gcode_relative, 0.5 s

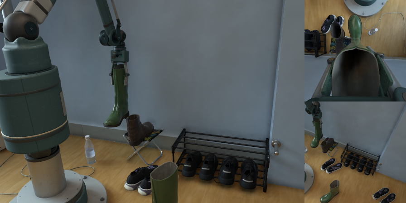R 526 396 567, -13 -12 -98, -73 68 1, 79. Camera 133 -1258 1002, 33 88 -33, 93 -37 -6

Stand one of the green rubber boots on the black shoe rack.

G91 G1 X5.2 Y17.2 Z-60.2 A0.0 B0.0 C8.2 S69.5
